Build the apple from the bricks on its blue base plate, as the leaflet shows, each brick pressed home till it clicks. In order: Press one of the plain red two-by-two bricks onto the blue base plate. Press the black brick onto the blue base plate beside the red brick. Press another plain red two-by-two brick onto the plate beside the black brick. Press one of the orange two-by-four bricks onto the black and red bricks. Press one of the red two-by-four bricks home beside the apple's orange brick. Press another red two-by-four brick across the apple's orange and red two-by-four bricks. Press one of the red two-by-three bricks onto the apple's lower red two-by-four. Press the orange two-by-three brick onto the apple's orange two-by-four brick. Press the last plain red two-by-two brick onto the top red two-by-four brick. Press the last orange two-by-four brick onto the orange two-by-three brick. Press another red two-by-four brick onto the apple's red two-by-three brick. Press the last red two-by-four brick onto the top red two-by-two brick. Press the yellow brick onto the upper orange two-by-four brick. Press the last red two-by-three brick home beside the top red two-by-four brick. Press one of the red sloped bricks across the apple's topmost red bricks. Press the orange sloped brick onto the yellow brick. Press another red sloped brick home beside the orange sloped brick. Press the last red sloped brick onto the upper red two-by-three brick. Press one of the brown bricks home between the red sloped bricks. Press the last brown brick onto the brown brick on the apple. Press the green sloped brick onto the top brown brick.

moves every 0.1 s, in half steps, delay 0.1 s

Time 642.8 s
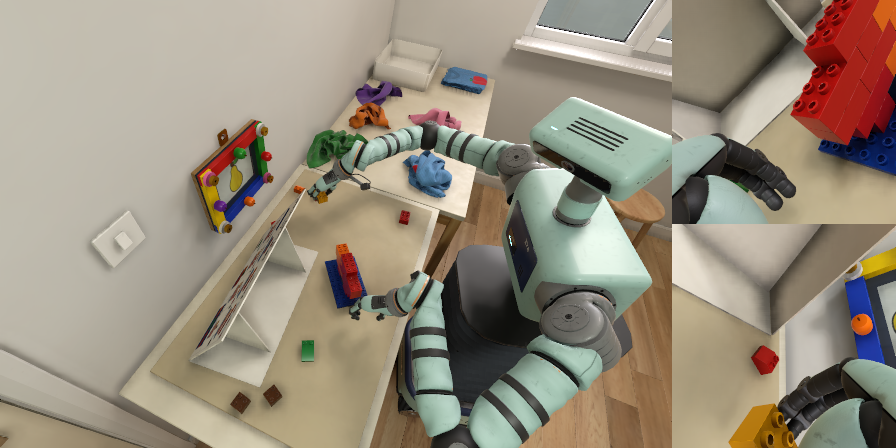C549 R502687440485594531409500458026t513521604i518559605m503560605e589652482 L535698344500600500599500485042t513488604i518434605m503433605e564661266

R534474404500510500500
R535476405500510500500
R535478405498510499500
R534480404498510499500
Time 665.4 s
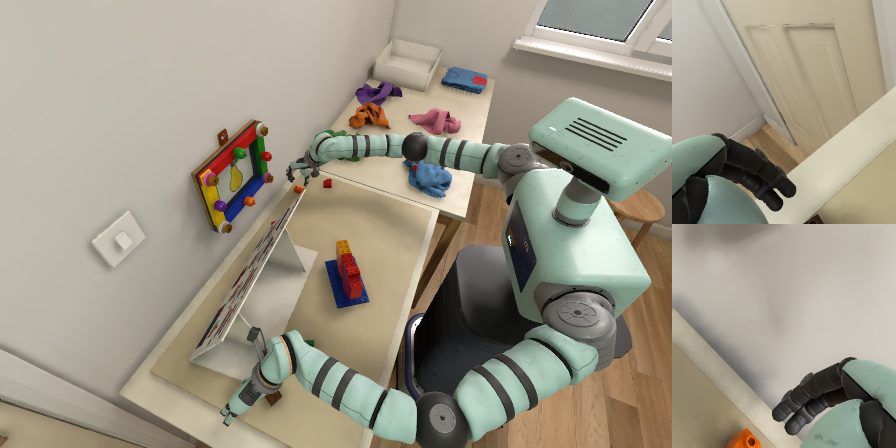C549 R480701472500600500408500540041t513512604i518566605m503566605e576654468 L460700294471594518553500585041t513488604i518434605m503434605e554647275

hold
hold
R506508499
R506520499
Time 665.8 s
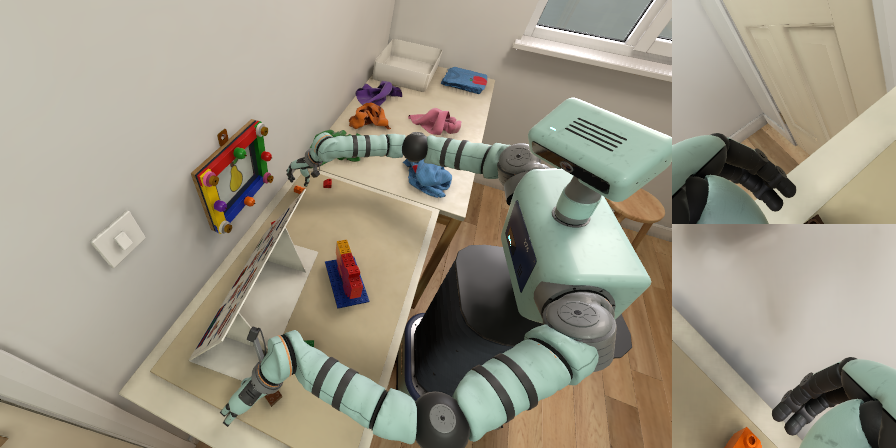C549 R480701472500600500408500540041t513512604i518566605m503566605e577654468 L460700294471594518553500585041t513488604i518434605m503434605e554647275

R503526500
R503528500
R504520498
R506512499t500503500i500497500m500498500
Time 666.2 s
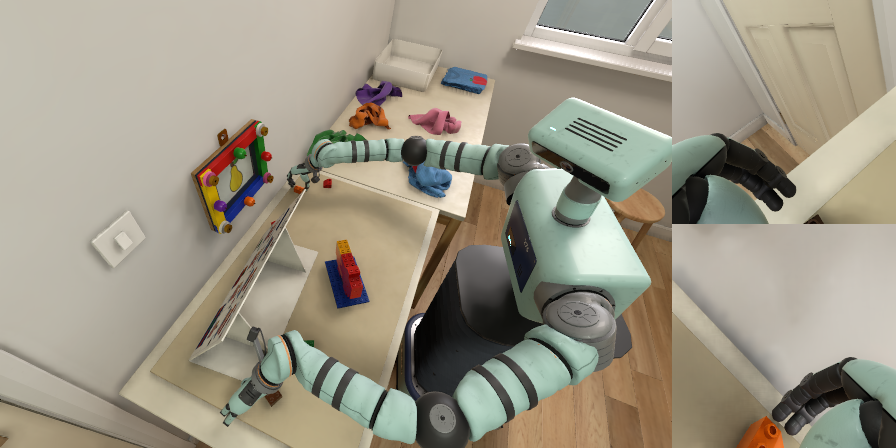C549 R480708472500600500408500540041t513512604i518566605m503566605e576657467 L460700294471594518553500585041t513488604i518434605m503434605e554647275

R504506498t500509500i500492500m500492500
Rt500512500i500488500m500489500
Rt500503500i500497500m500497500
R504490498t500506499i500497499
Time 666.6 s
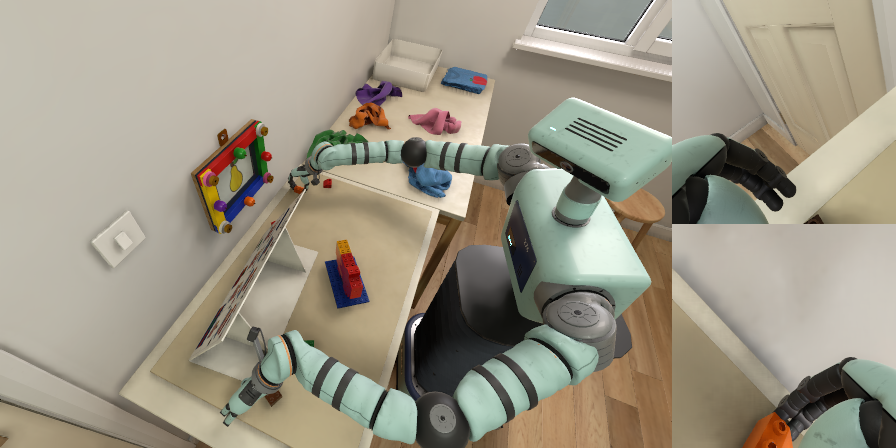C549 R480710472500600500408500540028t513518605i518559606m503559605e576658466 L460700294471594518553500585041t513488604i518434605m503434605e554647275

R509474487500498500500t501514497i500493498m500498499
R518458471500494500500t502521494i499488497m500495498
R531450446500486500500i499488497m500494498
R541450424500482500500t502520494i499485496m500491498e521490529
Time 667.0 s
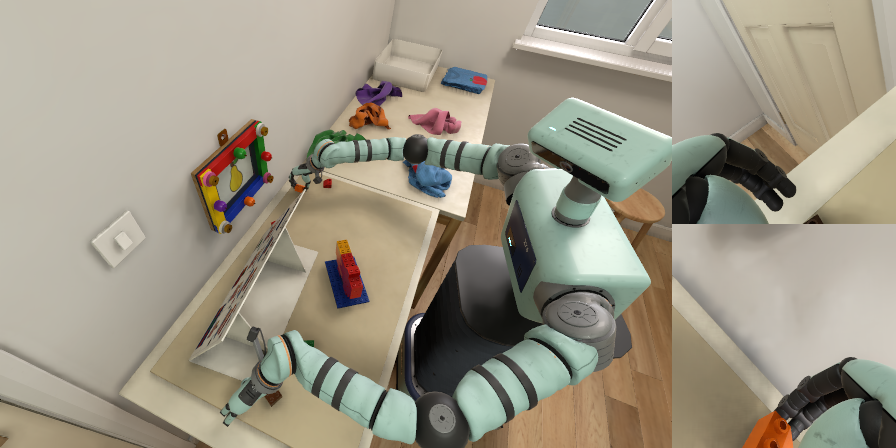C549 R482704467500600500407500537027t513521604i518560605m503560605e578657469 L460700294471594518553500585041t513488604i518434605m503434605e554647275

R547454413500480500500e515488523
R546456410498478499500
R545460409498478499500
R546462407498478499500
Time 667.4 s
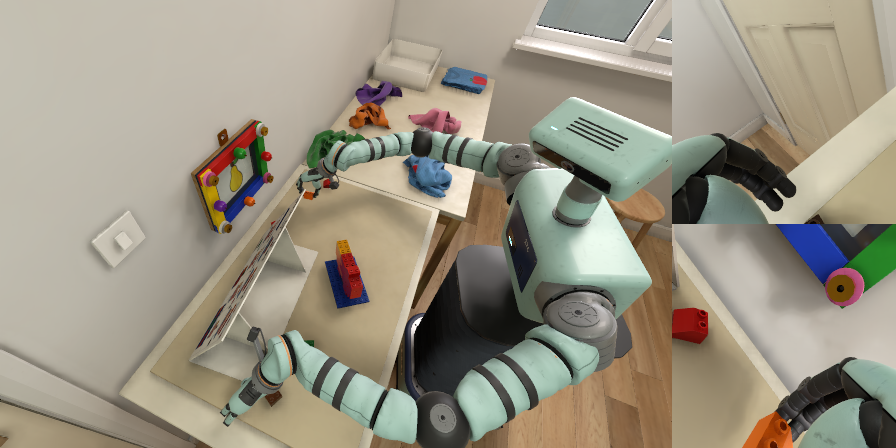C549 R492694448499600501402499522026t513520604i517559605m503559605e583654475 L460700294471594518553500585041t513488604i518434605m503434605e554647275

R549464407498476499500
R549466407498476499500
R547468406498478499500
R547470406500478497500
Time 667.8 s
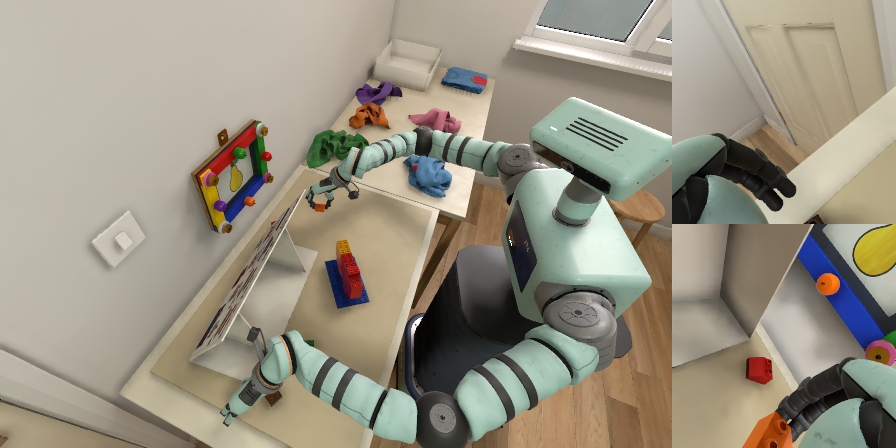C549 R502687428499600500400499505026t513520604i517559605m503559605e583653476 L460700294471594518553500585041t513488604i518434605m503434605e554647275

R548474404500476497500
R548478404498476499500
R548482404498478499500
R546484410500478500500
